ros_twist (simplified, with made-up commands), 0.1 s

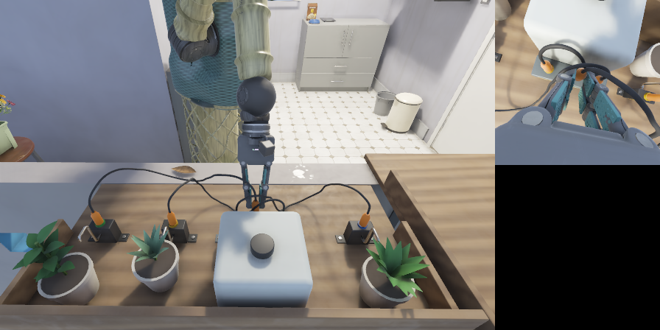R 754 -463 127, 37 -32 -87, -65 -76 0, 17. Camera 1051 -733 559, -59 49 -64, 64 77 0

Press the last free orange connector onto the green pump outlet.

twist: {linear: {x: 0.021, y: 0.002, z: -0.020}, angular: {x: 0.00, y: 0.00, z: 0.00}}
gripper: {position: 0.000}
